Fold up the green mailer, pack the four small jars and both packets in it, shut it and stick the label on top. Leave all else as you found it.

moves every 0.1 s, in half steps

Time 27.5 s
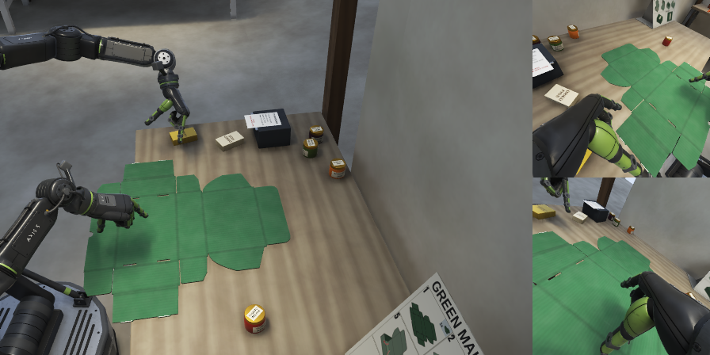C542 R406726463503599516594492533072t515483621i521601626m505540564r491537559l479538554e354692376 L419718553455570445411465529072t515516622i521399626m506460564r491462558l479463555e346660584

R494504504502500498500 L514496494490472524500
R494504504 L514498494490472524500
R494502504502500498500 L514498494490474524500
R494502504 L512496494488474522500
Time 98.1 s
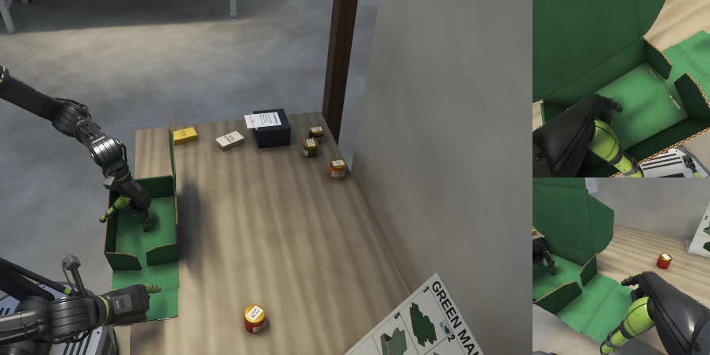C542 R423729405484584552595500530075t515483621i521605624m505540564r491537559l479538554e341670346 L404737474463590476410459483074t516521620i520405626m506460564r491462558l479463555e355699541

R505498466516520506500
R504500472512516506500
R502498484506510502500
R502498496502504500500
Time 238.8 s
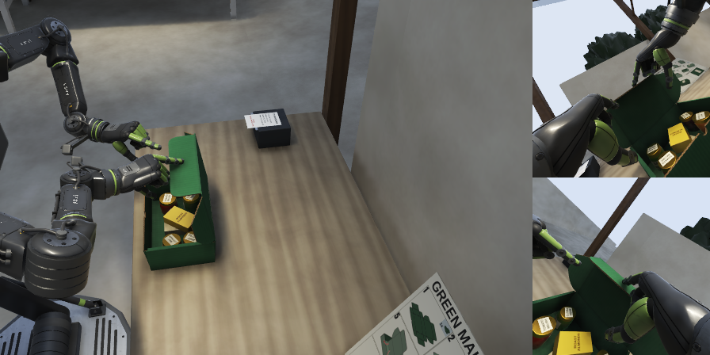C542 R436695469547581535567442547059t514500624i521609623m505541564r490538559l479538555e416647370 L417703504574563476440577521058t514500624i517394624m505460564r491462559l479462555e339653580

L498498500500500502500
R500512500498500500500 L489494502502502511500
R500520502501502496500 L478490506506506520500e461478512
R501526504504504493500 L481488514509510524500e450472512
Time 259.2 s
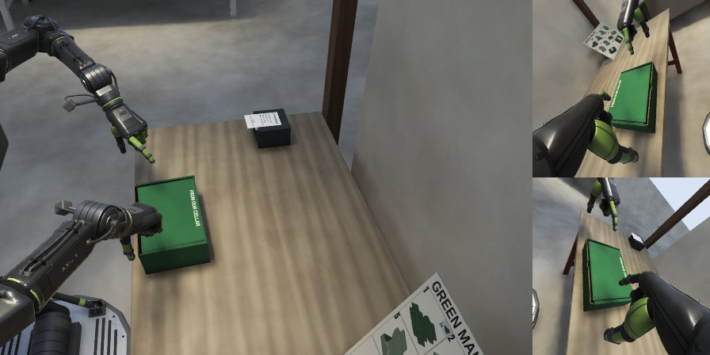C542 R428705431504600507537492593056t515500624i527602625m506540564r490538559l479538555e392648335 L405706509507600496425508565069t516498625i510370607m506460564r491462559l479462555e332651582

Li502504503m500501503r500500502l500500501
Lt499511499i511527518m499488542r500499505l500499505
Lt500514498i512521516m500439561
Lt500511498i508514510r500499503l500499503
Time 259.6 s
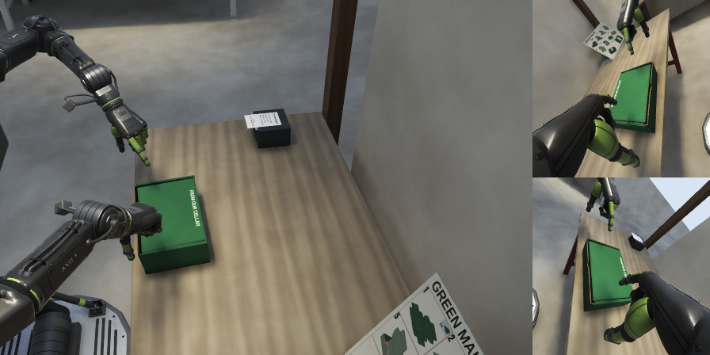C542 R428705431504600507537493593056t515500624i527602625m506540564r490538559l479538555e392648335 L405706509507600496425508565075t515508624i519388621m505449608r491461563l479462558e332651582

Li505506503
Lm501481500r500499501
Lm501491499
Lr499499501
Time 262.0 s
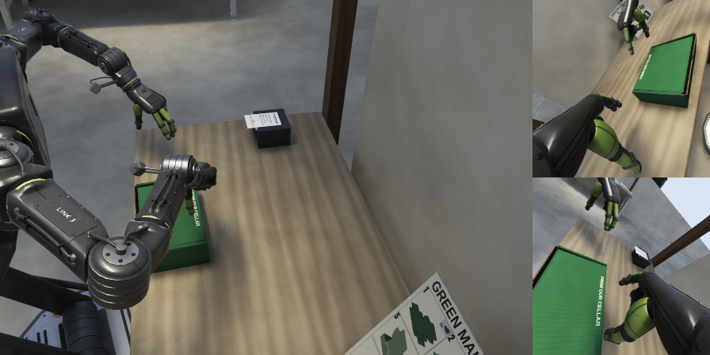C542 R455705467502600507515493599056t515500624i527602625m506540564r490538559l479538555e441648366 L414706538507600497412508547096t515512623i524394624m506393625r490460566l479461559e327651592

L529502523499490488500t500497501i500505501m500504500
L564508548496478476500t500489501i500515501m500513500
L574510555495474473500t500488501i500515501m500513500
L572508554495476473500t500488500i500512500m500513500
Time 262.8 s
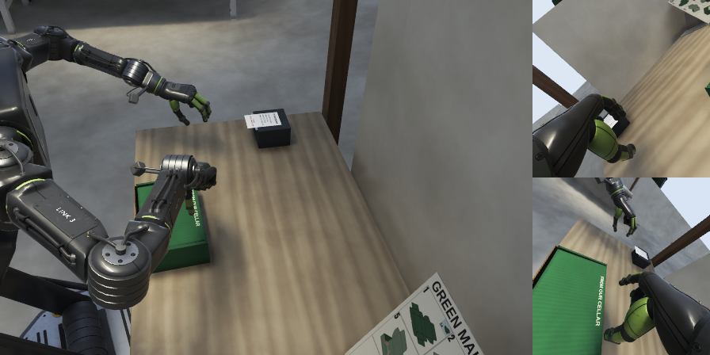C542 R455705467502600507515493599056t515500624i527602625m506540564r490538559l479538555e441648366 L445710559543590500411542515050t515487624i524422626m506421625r490460566l479461559e332663590

L575510553496474471500t500490499i499504499m500504499r500499498l500499499
L575510553498474471500t500497500i500502500m500503500r500499500l500499500
L572510554498474471500t499500500i500501500m500501500l500500501
L572510554496474471500t500493499i500505500m500504500r500500499l501500500
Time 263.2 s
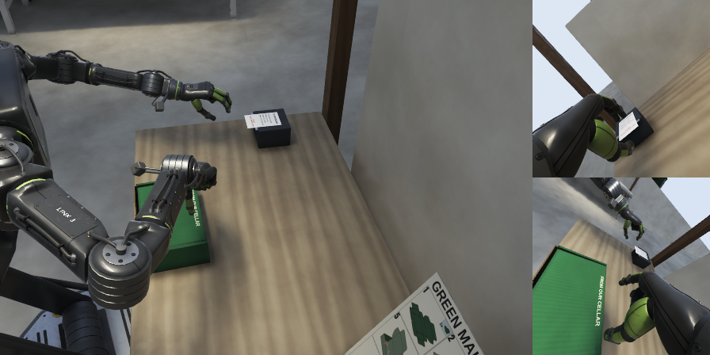C542 R455705467502600507515493599056t515500624i527602625m506540564r490538559l479538555e441648366 L462712571560580507420560497046t515483624i524423625m506422625r490459566l478461559e338680582

L567510549495474473500t500501500i500501500m500499500r500501500l501500500
L558510541498478477500t500494500i500503500m500503500
L533506524500486487500t500503500i500498500m500500501r500500501
L509500509t500502500i500498500
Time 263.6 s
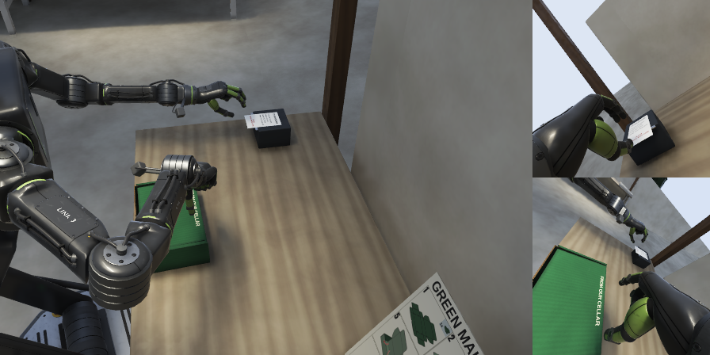C542 R455705467502600507515493599056t515500624i527602625m506540564r490538559l479538555e441648366 L473713579568572514429570487041t515480624i524425625m506424625r490460566l479461559e347694570

L499496502m500499500
hold
L500502500
L505522503
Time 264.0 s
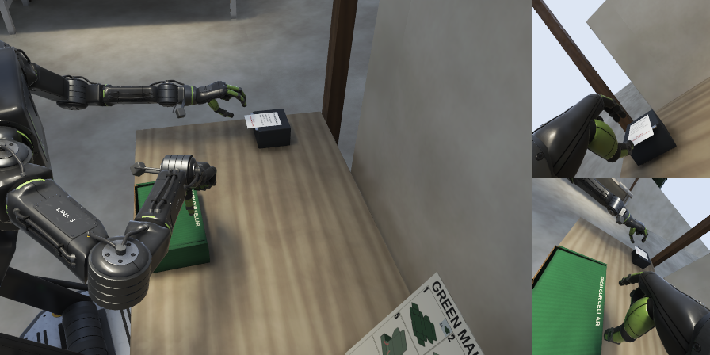C542 R455705467502600507515493599056t515500624i527602625m506540564r490538559l479538555e441648366 L473714579569571514430570487044t515482624i524424625m506423625r490460566l479461559e347695569

L509542504
L511550505498498499500
L514548504
L518532504
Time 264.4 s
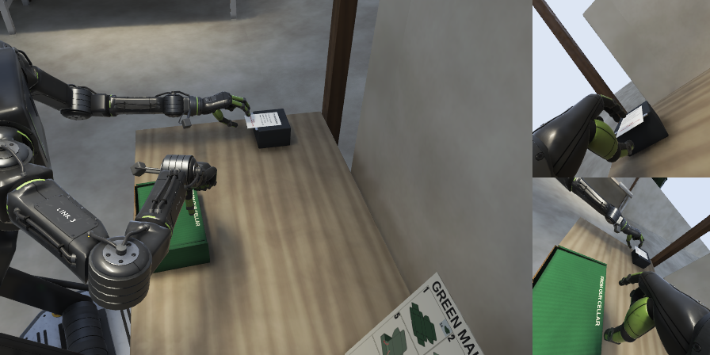C542 R455705467502600507515493599056t515500624i527602625m506540564r490538559l479538555e441648366 L476725580568572514430570485044t515482624i524424625m506423625r490460566l479461559e351699563

L524512505
L526500506
L522500504
L514500502
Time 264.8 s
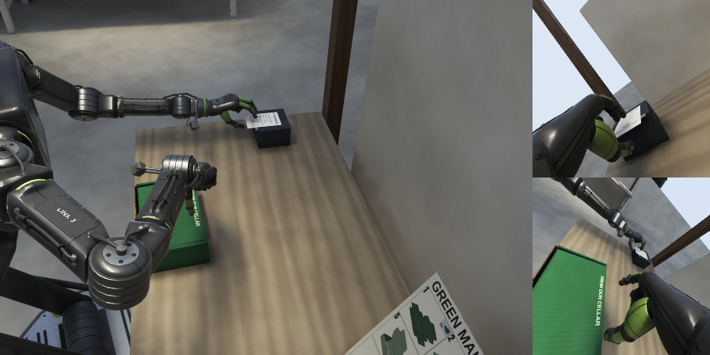C542 R455705467502600507515493599056t515500624i527602625m506540564r490538559l479538555e441648366 L482726581568571514430570485044t515482624i524424625m506423625r490460566l479461559e358699561

L506498501
hold
L500496500
hold
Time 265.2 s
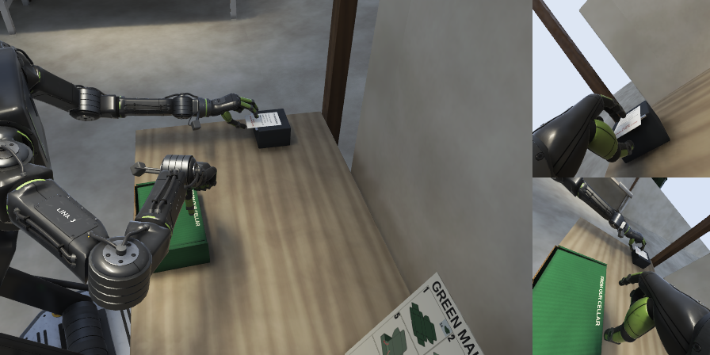C542 R455705467502600507515493599056t515500624i527602625m506540564r490538559l479538555e441648366 L483726581568572514430570485044t515482624i524424625m506423625r490460566l479461559e359698561

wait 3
L497498501
hold
hold
Lt500495500i500505500m500505500
L497496501
Li500505500m500505500
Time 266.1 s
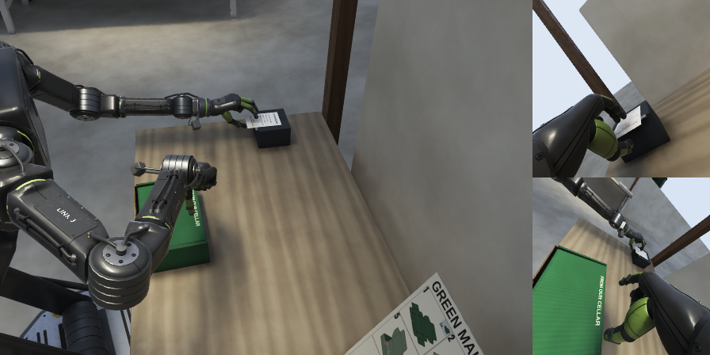C542 R455705467502600507515493599056t515500624i527602625m506540564r490538559l479538555e441648366 L483726581568572514430570485039t515480624i524426625m506426625r490460566l479461559e359698561

Lt500496500i500505500m500505500
Li500505500m500505500
Lt500497500i500505500m500505500
Lt500497500i500505500m500505500
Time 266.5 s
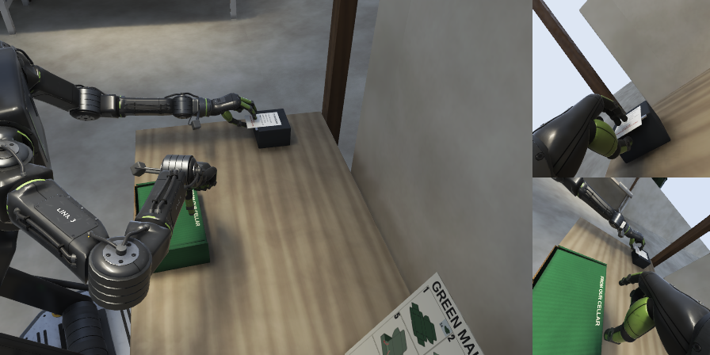C542 R455705467502600507515493599056t515500624i527602625m506540564r490538559l479538555e441648366 L483726582568572514430570485027t515475624i524433625m506433625r490460566l479461559e359698561

Lt500496500i500505500m500505500
Lt500496500i500505500m500505500
Lt500496500i500505500m500505500
Lt500496500i500505500m500505500
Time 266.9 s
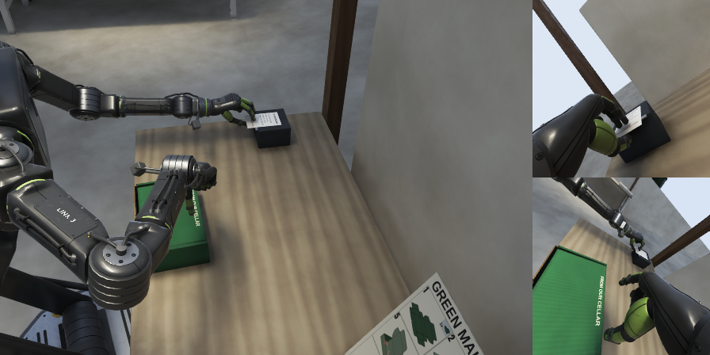C542 R455705467502600507515493599056t515500624i527602625m506540564r490538559l479538555e441648366 L483726582568572514430570485017t515471624i524439625m506439625r490460566l479461559e359698561

Lt500496500i500505500m500505500
Lt500496500i500505500m500505500
Lt500496500i500505500m500505500
Lt500496500i500506500m500505500
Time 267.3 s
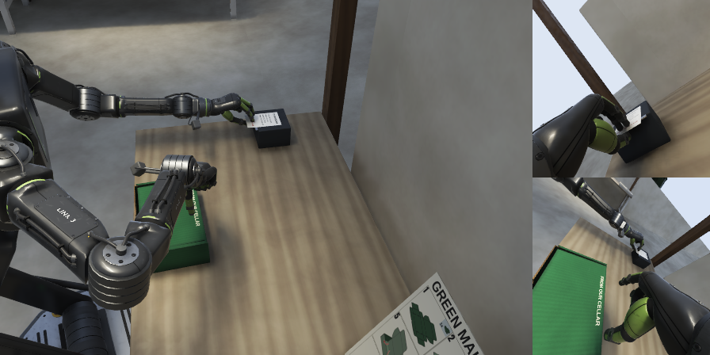C542 R455705467502600507515493599056t515500624i527602625m506540564r490538559l479538555e441648366 L483726582569571514430570485007t515467624i524445626m506444626r490460566l479461559e359698561

Lt500498499i500502499m500501499
Lt500492497i499503498m500504497r500500498l500500499
Lt501487496i498505497m499506496r500500497l500500497
Lt501487496i498506497m499507496
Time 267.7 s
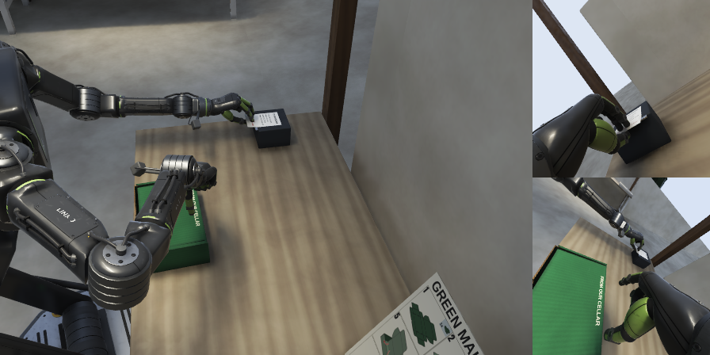C542 R455705467502600507515493599056t515500624i527602625m506540564r490538559l479538555e441648366 L483726582569571514430570485004t515464623i524447625m506445625r490460564l479461558e359698561

Li498507497m499508496r500500497l501500497
L497498501t501492497i498508497r500500497
L496486500l501499498
L491472500t501493498r500500497l500500498
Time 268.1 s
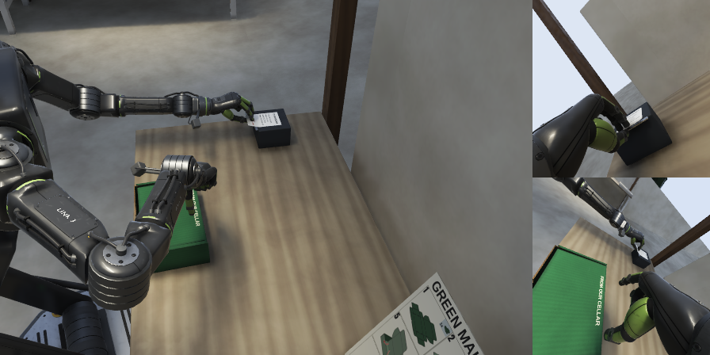C542 R455705467502600507515493599056t515500624i527602625m506540564r490538559l479538555e441648366 L483725581569571514430570485000t515461623i523447625m506446625r490460561l479460555e359698561

L487460499l500500498
L484454497t501493498m500504499r500499497l500500498
L487452499m500503499l500499498e488476530
L494450499t501492497e494470532
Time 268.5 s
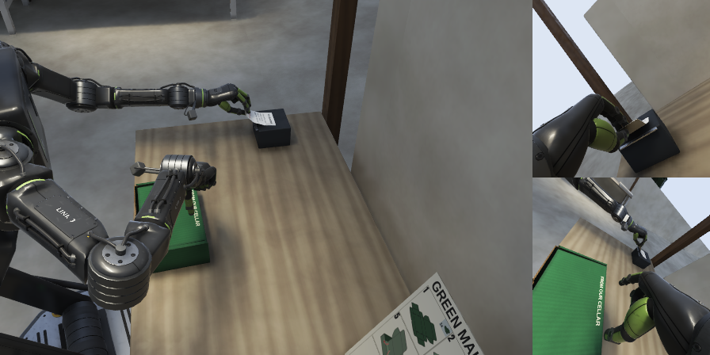C542 R455705467502600507515492599056t515500624i527602625m506540564r490538559l479538555e441648365 L480715581568571514430570485000t515461623i523449624m506449624r490459558l479460552e355694567

L500442500m500504498r499499499l500499499e501466531
L504440500l500499499e504464529
L504442502e507466528
L502456501r500499499e506472520
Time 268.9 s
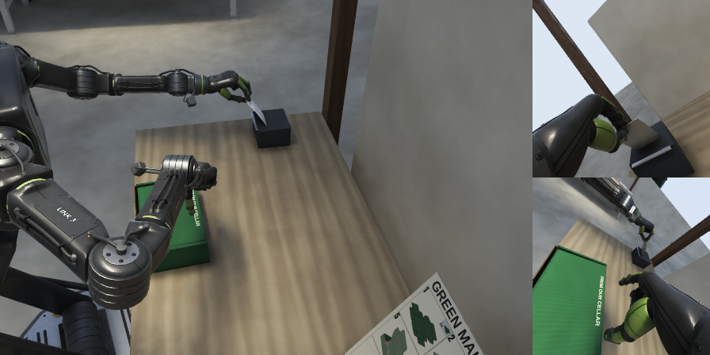C542 R455705467502600507515493599056t515500624i527602625m506540564r490538559l479538555e441648366 L481705581568571514430570485000t515461623i523449624m506449624r490459557l478459551e355687574

L500470500
L500482500
hold
hold
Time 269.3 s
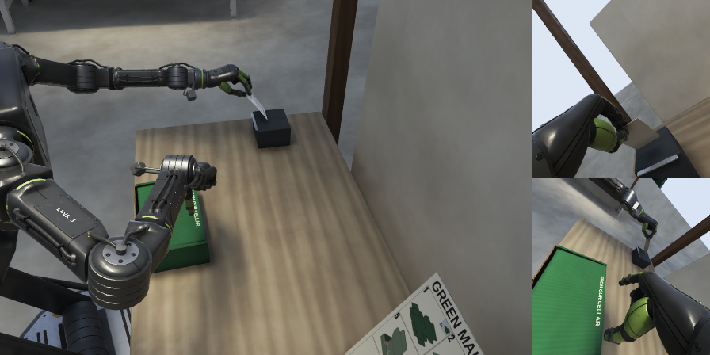C542 R455705467502600507515493599056t515500624i527602625m506540564r490538559l479538555e441648366 L482700581568572514430570485000t515461623i523449624m506449624r490458556l478458551e356684575

hold
hold
L496488461502504501500
L496478423501508503500
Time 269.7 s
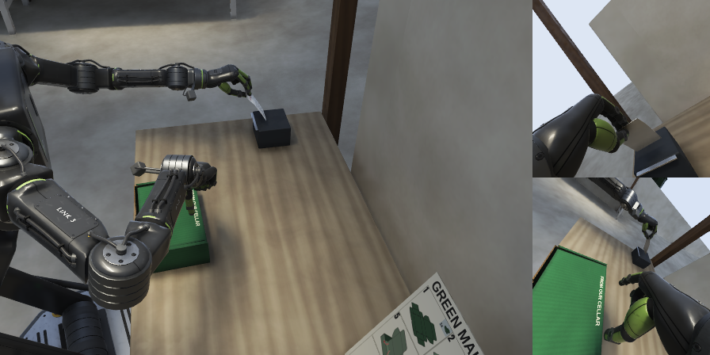C542 R455705467502600507515493599056t515500624i527602625m506540564r490538559l479538555e441648366 L482699578568572514430570486000t515461623i523449624m506449624r490458556l478458551e356684575

L497474408501508503500
L499474409499508502500
L499476409498508504500
L499474409500508504500e525498490
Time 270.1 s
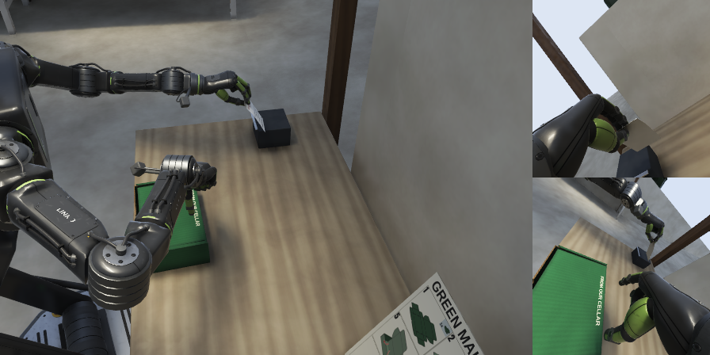C542 R455705467502600507515493599056t515500624i527602625m506540564r490538559l479538555e441648366 L482694558568573509427568490000t515461623i523449624m506449624r490458556l478458551e359686573

L498474411501508503500e527498489
L498474411499510502500
L496476410498510504500
L498476411500508504500
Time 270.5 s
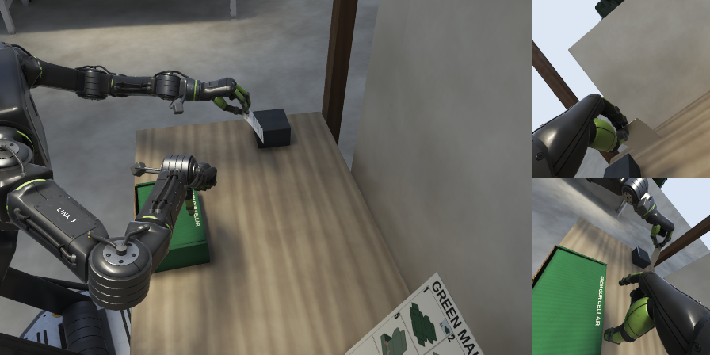C542 R455705467502600507515493599056t515500624i527602625m506540564r490538559l479538555e441648366 L481689538566575505425566495000t515461623i523449624m506449624r490458556l478458551e365686569

L498478420501508503500
L497482435499506502500
L496488461499504502500
hold
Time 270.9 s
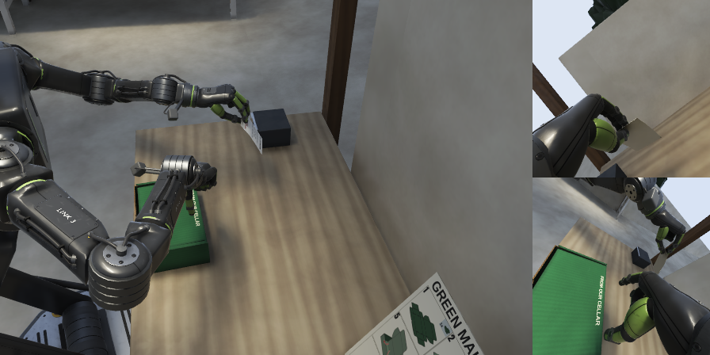C542 R455705467502600507515492599056t515500624i527602625m506540564r490538559l479538555e441648366 L481686524565576502424565498000t515461623i523449624m506449624r490458556l478458551e371687564

hold
hold
hold
hold
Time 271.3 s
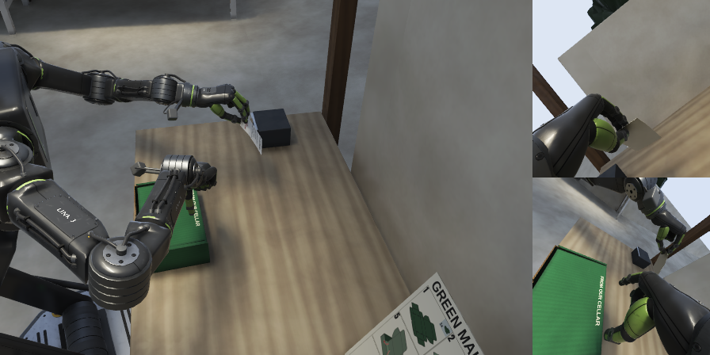C542 R455705467502600507515492599056t515500624i527602625m506540564r490538559l479538555e441648366 L481686524565576502424565499000t515461623i523449624m506449624r490458556l478458551e371687565

B496497502
B488491507
B479483512
B471477515
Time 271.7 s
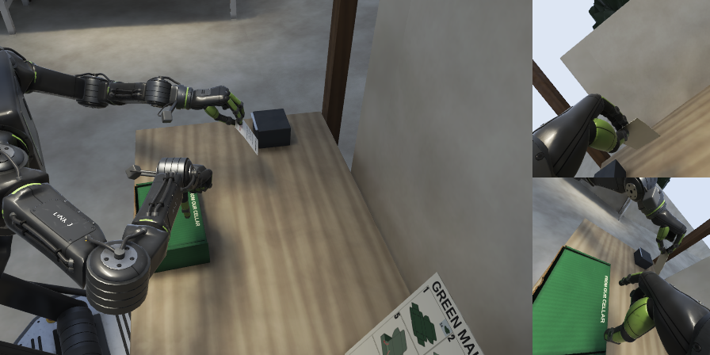C542 R451705463502600507512493599056t515500624i527602625m506540564r490538559l479538555e440648362 L476686521565576503424565496000t515461623i523449624m506449624r490458556l478458551e366687560

B465471519
B459466522
B454463525
B451461527
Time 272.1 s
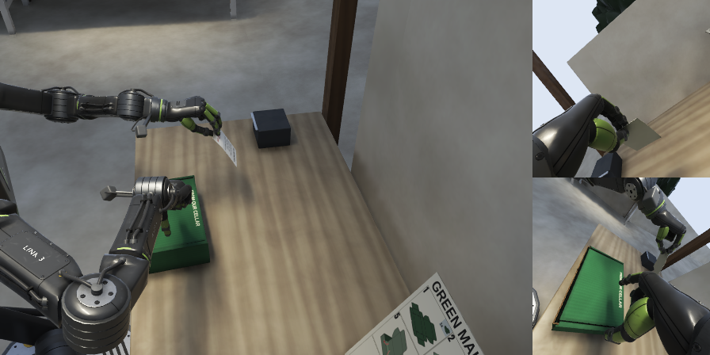C542 R440705448501600507505493600056t515500624i527602625m506540564r490538559l479538555e436648348 L461686507564576508424565491000t515461623i523449624m506449624r490458556l478458551e350687540

B450459528
B449458528
B450458528
B452460527
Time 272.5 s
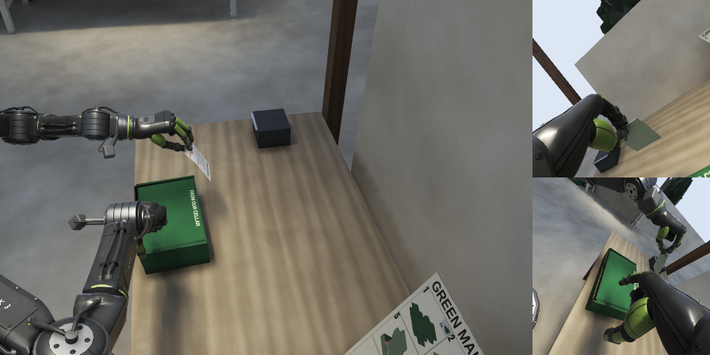C542 R429705430501600508497492600056t515500624i527602625m506540564r490538559l479538555e434648330 L445685491563576514425565485000t515461623i523449624m506449624r490458556l478458551e331687514

B456464525
B461469521
B467474518
B474479514
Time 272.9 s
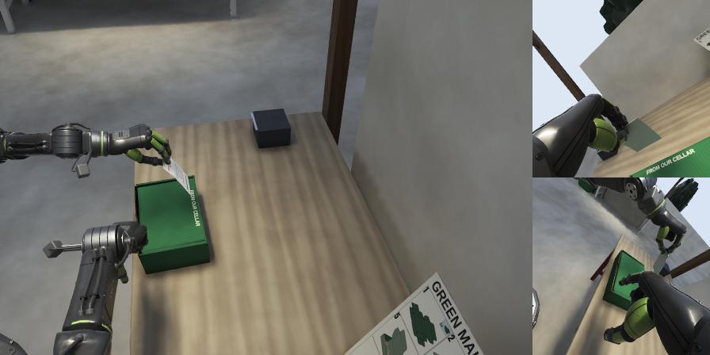C542 R422705416500600508491492599056t515500624i527602625m506540564r490538559l479538555e433648316 L434685478562576518426565480000t515461623i523449624m506449624r490458556l478458551e318687493

B482485510
B491492505
Lt500492498r500499499
hold
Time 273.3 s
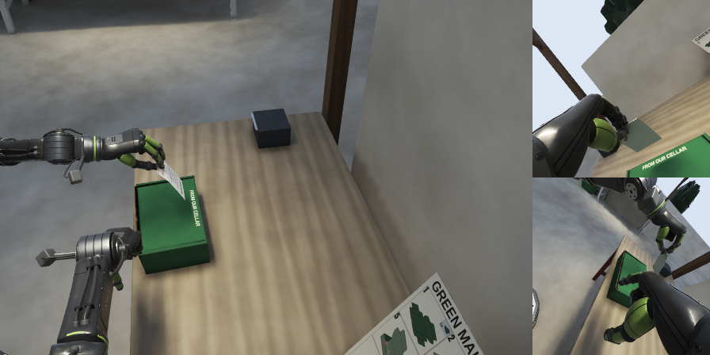C542 R421705413500600508489492599056t515500624i527602625m506540564r490538559l479538555e433648312 L432685475562576519427565479000t515461623i523449624m506449624r490457556l478458551e315687486

hold
hold
hold
hold
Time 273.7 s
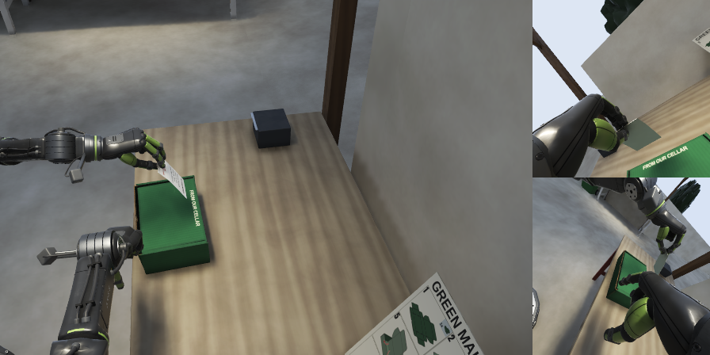C542 R421705413500600508489492599056t515500624i527602625m506540564r490538559l479538555e433648312 L432685475562576518427565479000t515460623i523449624m506449624r490457556l478458551e315687486

hold
hold
hold
hold
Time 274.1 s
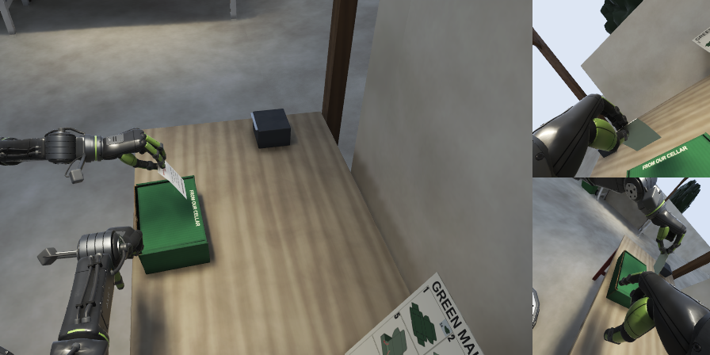C542 R421705413500600508489493599056t515500624i527602625m506540564r490538559l479538555e433648312 L432686475562576518427565479000t515460623i523449624m506449624r490457556l478458551e315687486

R529506524493510499500 L500520500
R560514550484522500500 L504542501
R572516563480526502500 L507550504
R572516563482526500500 L506538505
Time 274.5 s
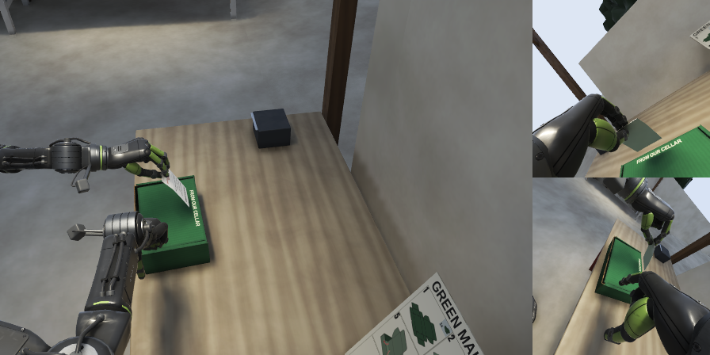C542 R434708423499600496504504600056t515500624i527602625m506540564r490538559l479538555e437649324 L434694476562576518427565479000t515460623i523449624m506449624r490457556l478458551e314690484

R572514560483524499500e516498587 L502520501
R570514556483524499500e511498587
R564512551484524500500e505502585
R554510545487520500500e501498574
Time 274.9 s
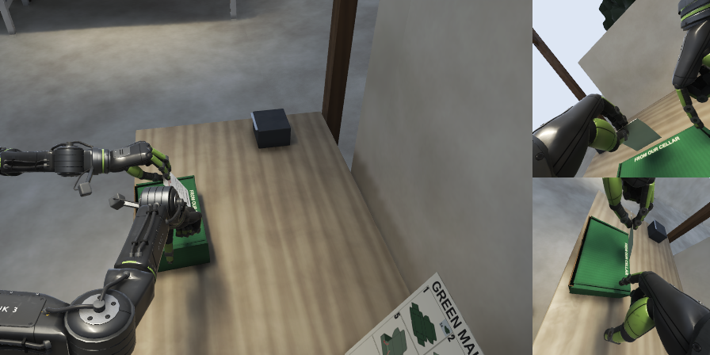C542 R449712434496599484522516596056t515500624i527602625m506540564r490538559l479538555e439649342 L434696476562576518427565479000t515460623i523449624m506449624r490457556l478458551e314691483

R529506527e500498547
Re500500516
hold
R498496496501502498500
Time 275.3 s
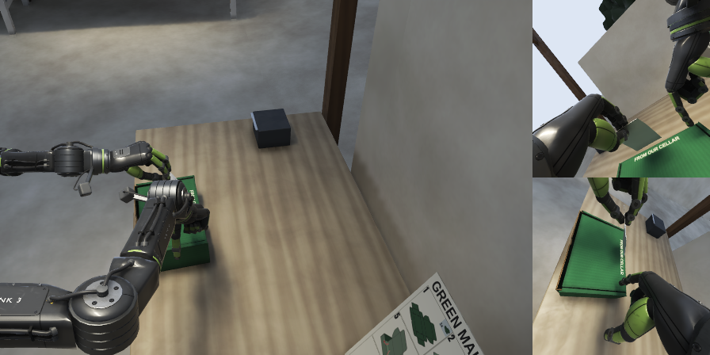C542 R451713436496598483524518595056t515500624i527602625m506540564r490538559l479538555e439649347 L434696475562576518427565479000t515460623i523449624m506449624r490457556l478458551e314692483

hold
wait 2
R497498500
R497498500
R497498503
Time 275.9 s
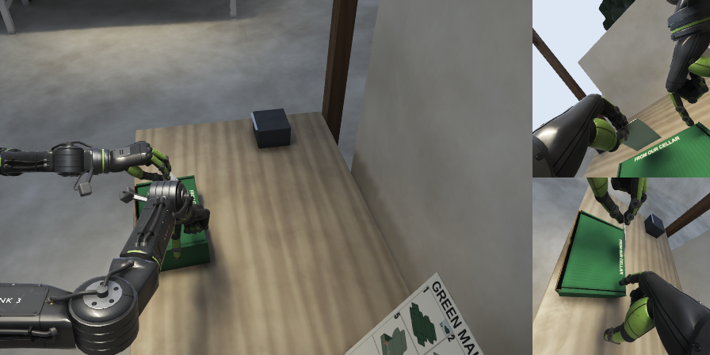C542 R451713437496598483525518595056t515500624i527602625m506540564r490538559l479538555e439649347 L434696476562576518427565479000t515460623i523449624m506449624r490457556l478458551e314692483

hold
R497498500
hold
hold
L500518497501504498500
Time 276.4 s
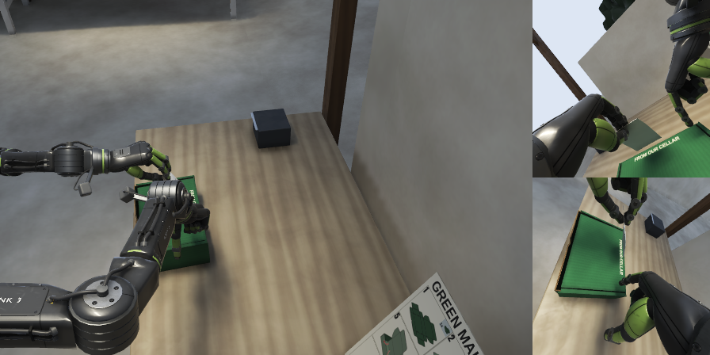C542 R451713437496598483525518595056t515500624i527602625m506540564r490538559l479538555e439649348 L434696476562576518427565480000t515460623i523449624m506449624r490457556l478458551e314692483

L500538497
L495536496
R499496502 L490522497500502497500
R500496513497500500500 L475518495
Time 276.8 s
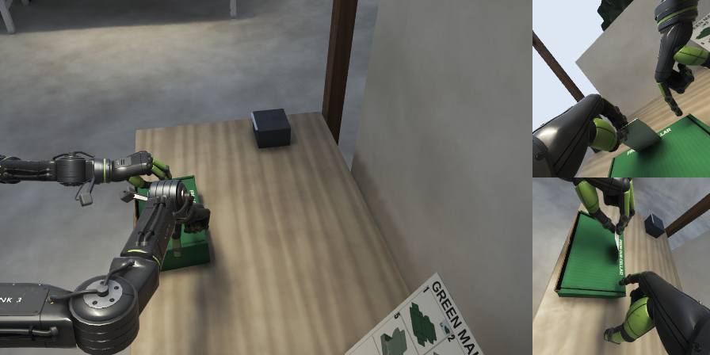C542 R452713437496598482525518595056t515500624i527602625m506540564r490538559l479538555e439649348 L433703475564575517427566482000t515461623i523449624m506449624r490457556l478458551e312695480

R500496528 L462522492500500500500e466510497
R492496535498500499500 L458530491e464514493
R486498533 L460538492e462520489
R485500527 L464542490e464522483
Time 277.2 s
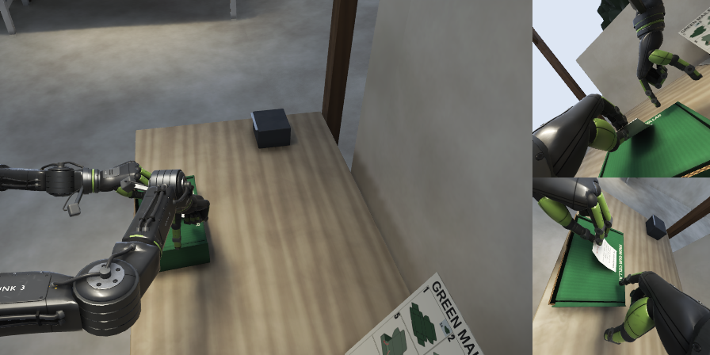C542 R450713444496598481525519595056t515500624i527602625m506540564r490538559l479538555e439649355 L424711473563575517427566481000t515461623i523449624m506449624r490457556l478458551e303699479

R488500524 L468542492e469520482
R490504518 L477542494
R491506514 L485538496
R494502508 L493524496
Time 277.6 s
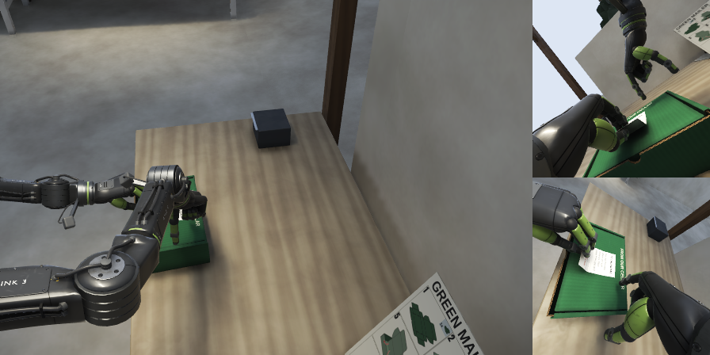C542 R449714448496598481525519595056t515500624i527602625m506540564r490538559l479538555e438649360 L420720472563575517427566481000t515461623i523449624m506449624r490457556l478458551e297703475

R496498505 L496512499
hold
L497500497
hold
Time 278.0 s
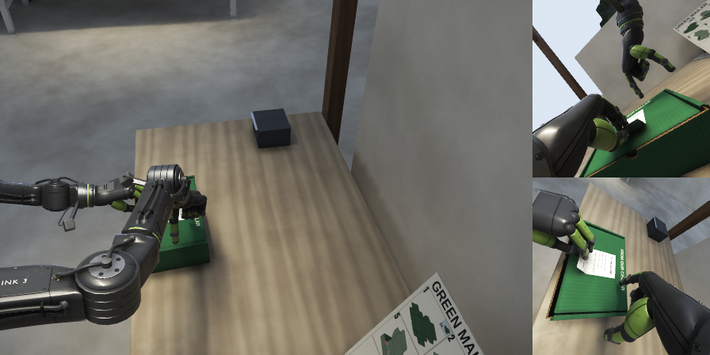C542 R448714449496598481525519595056t515500624i527602625m506540564r490538559l479538555e438649360 L420721472563575517427566482000t515461623i523449624m506449624r490457556l478458551e297704474

L498498499
Lt500491497i500505499m499504499
hold
R497498497
